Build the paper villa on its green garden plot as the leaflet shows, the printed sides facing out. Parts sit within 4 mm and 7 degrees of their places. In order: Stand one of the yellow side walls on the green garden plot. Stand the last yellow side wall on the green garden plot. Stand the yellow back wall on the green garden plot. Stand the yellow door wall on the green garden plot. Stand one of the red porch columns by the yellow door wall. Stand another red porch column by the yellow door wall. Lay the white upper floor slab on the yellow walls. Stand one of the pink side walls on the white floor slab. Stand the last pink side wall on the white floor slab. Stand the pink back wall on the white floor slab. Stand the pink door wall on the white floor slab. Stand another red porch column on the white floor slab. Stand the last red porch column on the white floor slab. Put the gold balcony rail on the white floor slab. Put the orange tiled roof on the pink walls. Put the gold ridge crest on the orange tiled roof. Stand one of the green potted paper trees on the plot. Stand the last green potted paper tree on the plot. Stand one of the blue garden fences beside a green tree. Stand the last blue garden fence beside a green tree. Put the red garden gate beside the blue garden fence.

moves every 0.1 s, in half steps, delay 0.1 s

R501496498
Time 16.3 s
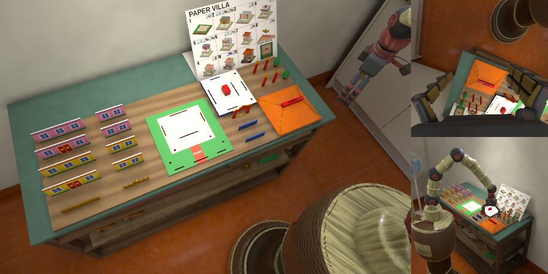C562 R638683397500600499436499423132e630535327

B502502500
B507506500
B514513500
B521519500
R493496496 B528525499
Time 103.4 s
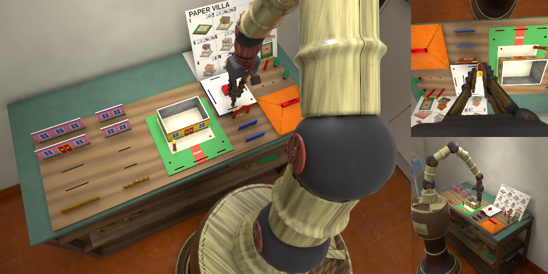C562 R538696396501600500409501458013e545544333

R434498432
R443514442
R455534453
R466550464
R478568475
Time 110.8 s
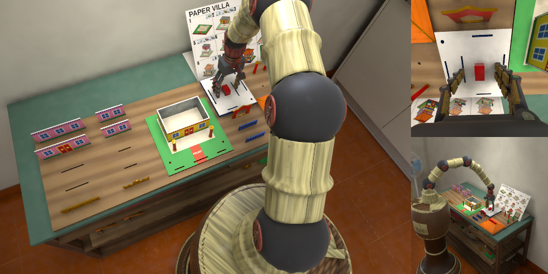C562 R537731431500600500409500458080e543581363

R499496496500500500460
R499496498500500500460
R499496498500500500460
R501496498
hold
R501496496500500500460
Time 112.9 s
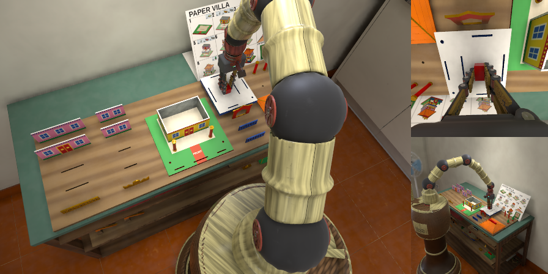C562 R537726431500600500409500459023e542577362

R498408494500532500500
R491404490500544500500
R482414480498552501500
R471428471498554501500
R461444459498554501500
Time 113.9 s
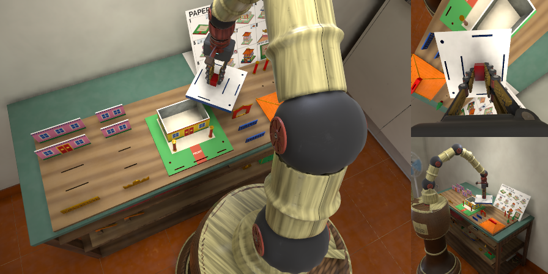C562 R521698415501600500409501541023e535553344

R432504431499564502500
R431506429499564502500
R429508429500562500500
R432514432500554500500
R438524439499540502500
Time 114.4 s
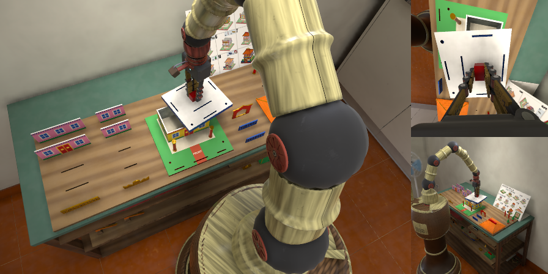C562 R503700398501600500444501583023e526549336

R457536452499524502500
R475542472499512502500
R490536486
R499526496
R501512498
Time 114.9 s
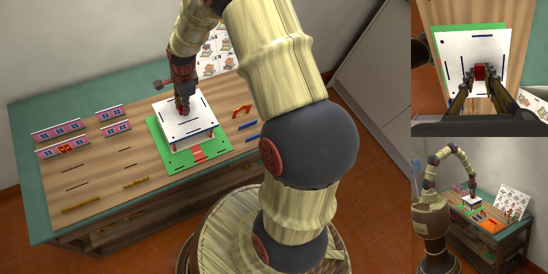C562 R495710390500600499457501590023e519553336

hold
hold
hold
R500496500
R501498504502502499500
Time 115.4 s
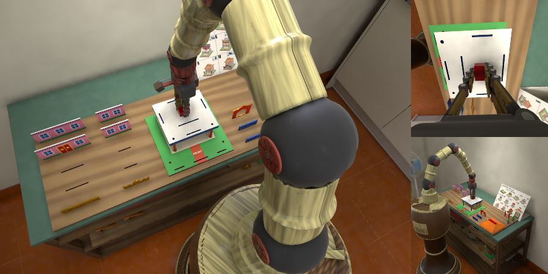C562 R495711390500600499457501590023e519554337

hold
R502500499
R501502498
R501506498
R499506498
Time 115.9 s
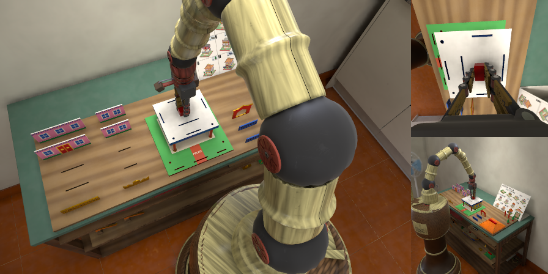C562 R495712391500600500458500591023e519554337

R499504498
hold
R501498496
Re492502515
hold
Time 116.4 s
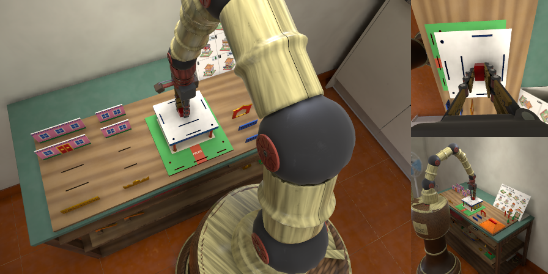C562 R495713391500600500458500591023e518555338

hold
hold
R501496498500500500520
hold
hold
R499496498
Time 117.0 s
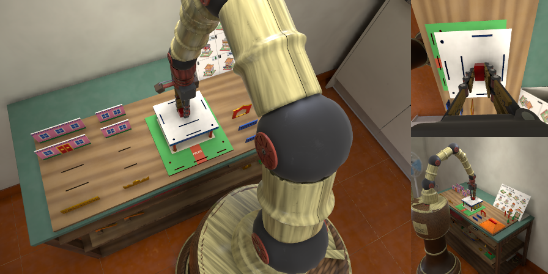C562 R495714390500600500458500591023e518555339

hold
hold
hold
hold
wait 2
R501484498500500500493
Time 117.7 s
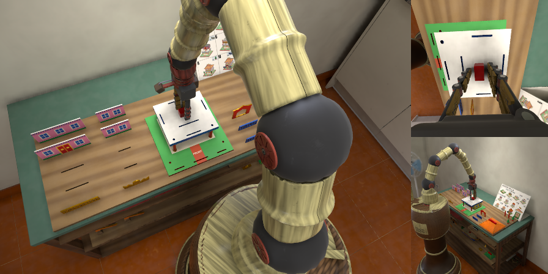C562 R495713391500600500458500591043e518555339

R499470498
R495452497
R488446493
R466452489
R441470482
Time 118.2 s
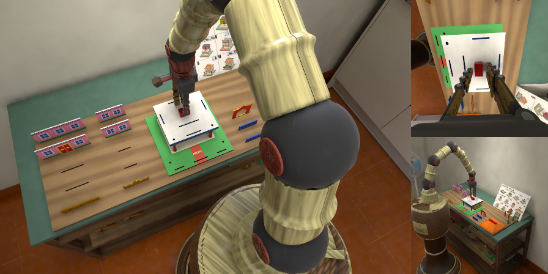C562 R494705390500600500458500591036e519550335

R412490478
R397504476
R392512473
R393516471
R393516471
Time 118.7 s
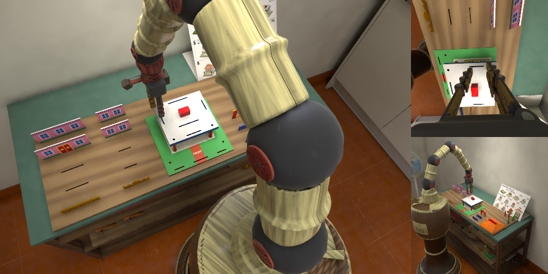C562 R470704385501600500458501591036e508552331

R393516471
R392516473
R393518475
R401528481
R412538491
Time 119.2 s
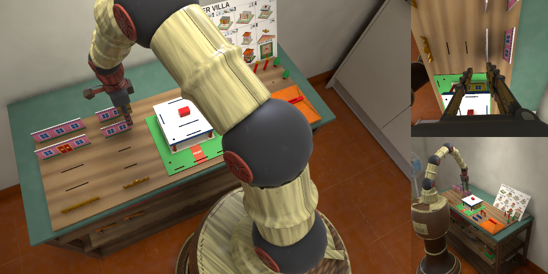C562 R443710379502600500458501591036e492560329

R438544502
R464546511
R488550508
R499550504
R504540501
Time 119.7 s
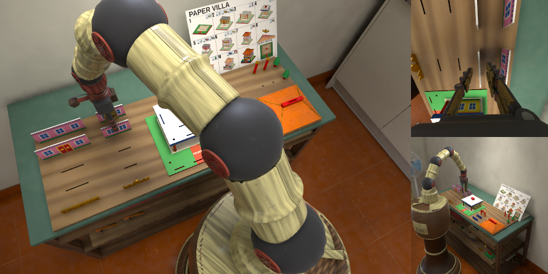C562 R431722379502600499458501591036e482572332

R504526501
R502510499
hold
hold
hold
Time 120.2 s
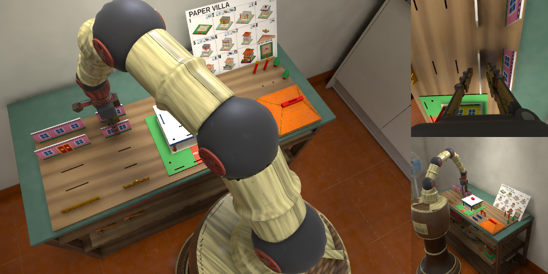C562 R431727379501600500458501591036e480576333

hold
R502498501
R505498503
hold
hold
hold
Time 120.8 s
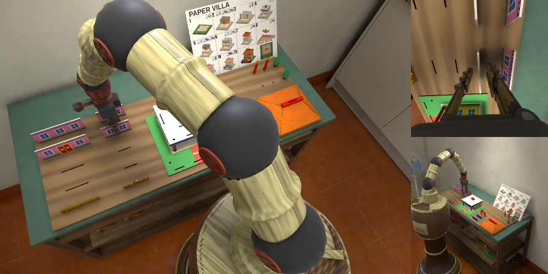C562 R432727380501600500458501591036e480577333

R502496499501498502464
hold
R502496499500500500500
hold
hold
hold
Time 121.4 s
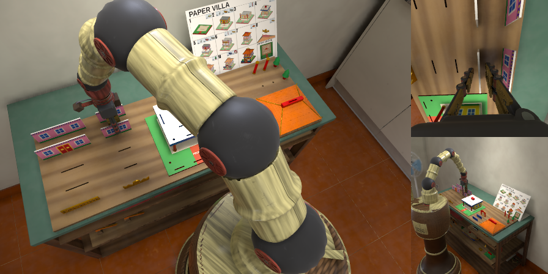C562 R431727380501600500458500591027e481576333

hold
hold
hold
hold
hold
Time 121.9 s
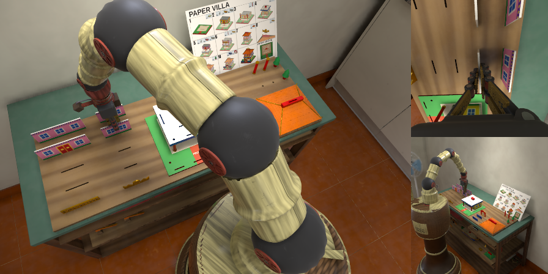C562 R431727380501600500458500591003e481576333

hold
R502486499
R502474499
R503456497
R508442493500496500500
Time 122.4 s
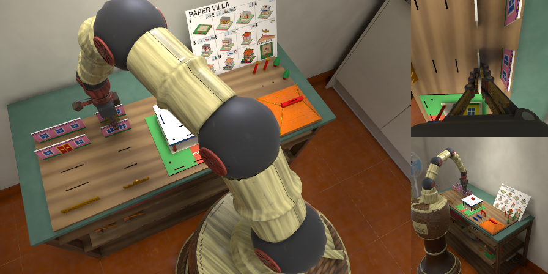C562 R431725380500600500458500591003e481575333

R517426493500490500500
R526418495500482500500
R540418501498474501500
R556426506498464499500
R571438515499456498500
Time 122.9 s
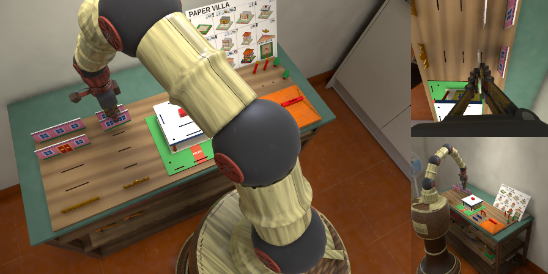C562 R435710379500600501450499587003e488561328

R583450521499448498500
R598462527499442498500
R610470532499438498500
R615476535499436498500
R615478535499436498500
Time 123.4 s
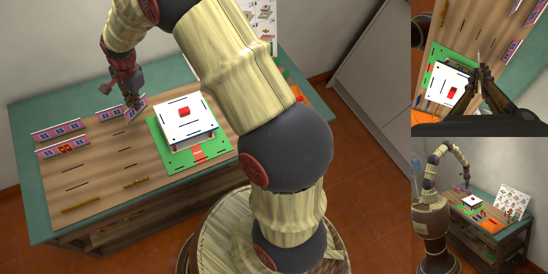C562 R454697383499600500418500558003e503550327

R615480535501436498500
R615478535501436498500
R615478535501434498500
R615478535501436498500
R613484536501440498500
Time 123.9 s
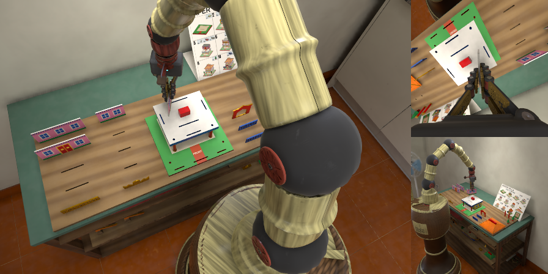C562 R486692393499600500400499500003e518545330

R608490535501448498500
R594506529501460498500
R573522522501474498500
R548540513501486498500
R526546505
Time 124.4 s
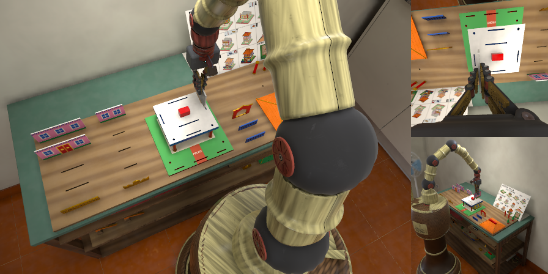C562 R510692402499600500408499461003e530545333

R510540499500498500500
R503526497
R501510498
R499500498502500499500
R499496498
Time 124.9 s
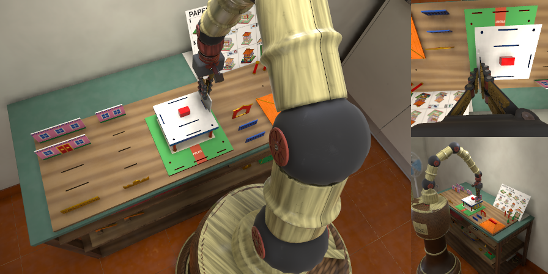C562 R514701403499600499409499458003e531550339

hold
hold
hold
hold
R499496496
R498496494
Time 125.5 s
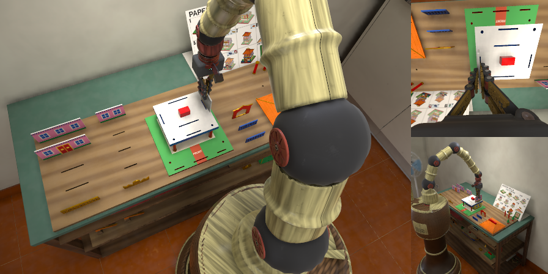C562 R514701403500600500409500458003e531550339

hold
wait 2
R501496496
R500498494
hold
R501500496
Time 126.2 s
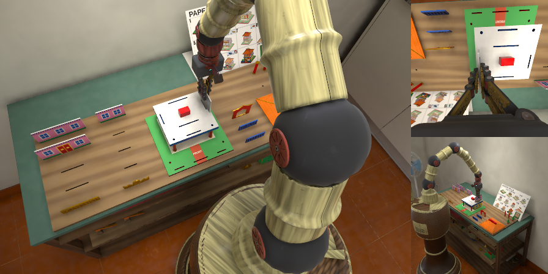C562 R513701402499600500409500458003e531549338

R499502498
R499506498
R499506496
R501510496
R501512496
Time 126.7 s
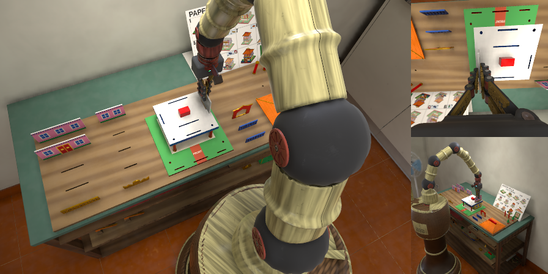C562 R513702402500600500409500458003e530550339

R501514498
hold
hold
hold
hold
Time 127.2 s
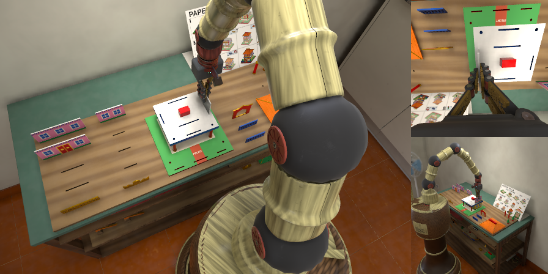C562 R513704402500600500409499458003e530551340

hold
hold
R499498498500500500516
hold
hold
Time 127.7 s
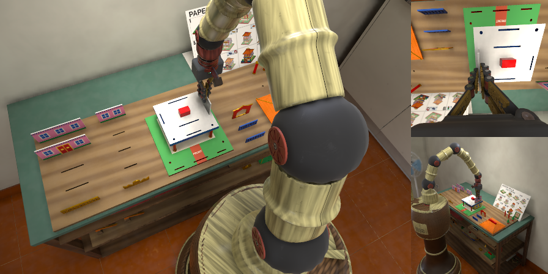C562 R513704402500600500409499458003e530551340

hold
hold
R501496496
hold
hold
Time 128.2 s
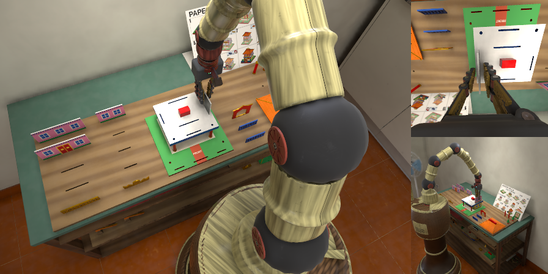C562 R513705402500600500409499458022e530551340

hold
hold
hold
hold
hold
